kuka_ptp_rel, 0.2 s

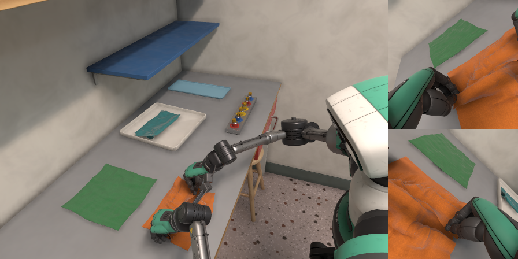R joints 72 40 -64 108 36 -82 59, 582 -103 17, 0 1 -100, 100 0 0, 0, tips 13 51 123, 22 47 125, 4 49 125, -12 47 121, -27 49 109. L joints 72 43 -63 110 40 -73 59, 583 90 30, 4 -11 -99, -100 8 -5, 0, tips 15 -52 119, 22 -59 125, 4 -56 125, -12 -52 122, -28 -54 109. Torso joints 151. Base. Camera 277 526 760, 35 -75 -56, -92 -40 -5

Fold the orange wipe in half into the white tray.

R: PTP_REL {A1 0.42, A2 -0.02, A3 0.37, A4 0.27, A5 0.47, A6 -0.66, A7 -0.17}
R: SET_thumb({thumb_x -2.6, thumb_y -11.5, thumb_z 13.7})
R: SET_index({index_x 0.7, index_y 9.1, index_z 6.0})
R: SET_middle({middle_x -0.5, middle_y 4.8, middle_z 2.0})
R: SET_ring({ring_x 0.0, ring_y 2.4, ring_z -0.1})
R: SET_little({little_x -1.1, little_y 3.0, little_z 0.0})
L: PTP_REL {A1 -0.02, A2 0.06, A3 0.02, A4 0.07, A5 0.00, A6 0.01, A7 0.02}
